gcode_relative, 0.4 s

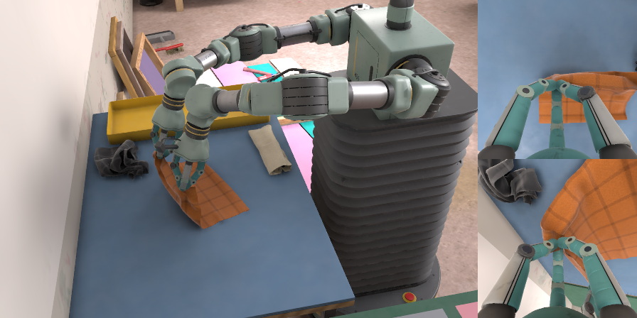R 702 28 128, 34 12 -93, -65 74 -15, 1, tips 0 -7 147, 9 3 147, -7 5 147. L 652 179 129, 34 12 -93, 73 -65 19, 0, tips 0 5 147, 7 -6 146, -7 -5 147. Base. Camera 619 1151 961, -10 -78 -62, -98 16 -5

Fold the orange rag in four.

T1 G91 G1 X15.0 Y13.7 Z1.4 A1.2 B-4.4 C0.8 S9.4
T2 G91 G1 X12.8 Y14.6 Z0.7 A-0.9 B-1.0 C0.3 S10.5
